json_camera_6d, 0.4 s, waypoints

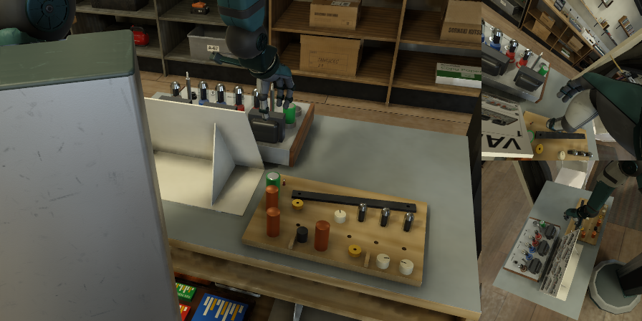R 76 -118 1055, 4 80 59, 62 -48 62, 50, tips 15 14 124, 24 79 126, 6 79 126. Base. Camera 767, -3 -81 -59
{"arm": {"position": [0.076, -0.118, 1.055], "rotation": [-0.786, -0.342, 0.516, 0.618, -0.485, 0.619], "gripper": 0.050, "thumb": [0.015, 0.014, 0.124], "index": [0.024, 0.079, 0.126], "middle": [0.006, 0.079, 0.126]}, "base": [0.000, 0.000, 0.000]}

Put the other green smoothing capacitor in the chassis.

{"arm": {"position": [0.073, -0.018, 1.076], "rotation": [-0.757, -0.362, 0.544, 0.652, -0.463, 0.601], "gripper": 0.050, "thumb": [0.015, 0.014, 0.124], "index": [0.024, 0.080, 0.126], "middle": [0.006, 0.079, 0.125]}, "base": [0.000, 0.000, 0.000]}
